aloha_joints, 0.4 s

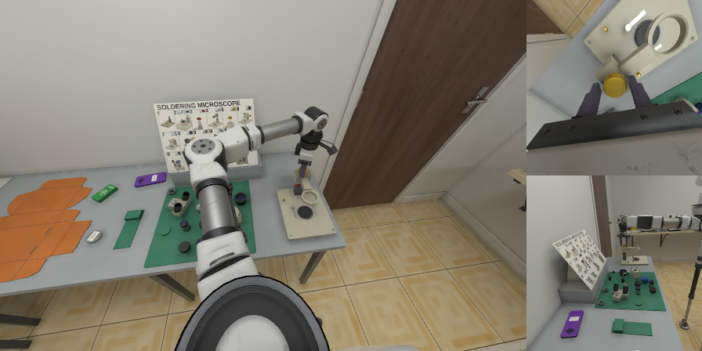R joints -19 95 90 89 85 90 46, 747 -243 170, 0 0 -100, -90 44 0, 49. Torso joints 628. Base. Camera 250 -11 671, 69 -9 -72, -13 -99 0
[-0.329, 1.665, 1.578, 1.549, 1.476, 1.567, 0.810, 0.45, 0.628, 0.000, 0.000, 0.000]

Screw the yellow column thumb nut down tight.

[-0.329, 1.687, 1.599, 1.548, 1.453, 1.546, -0.099, 0.45, 0.628, 0.000, 0.000, 0.000]
